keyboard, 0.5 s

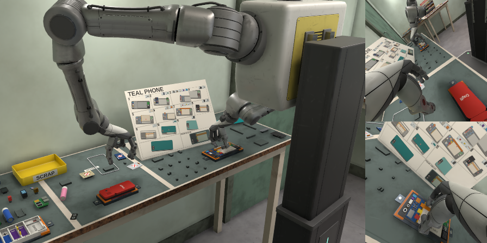R 173 665 1372, 11 99 -13, -62 17 77, 13, tips 16 30 122, 18 72 124, 6 47 80, -11 43 71. L -212 601 1136, 0 100 0, -77 0 -63, 63, tips 12 -11 134, 25 -91 135, 6 -90 135, -11 -43 72. Base. Camera 697, 1 37 93, 100 -2 0

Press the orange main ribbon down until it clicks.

R> f8 L> d1 r1
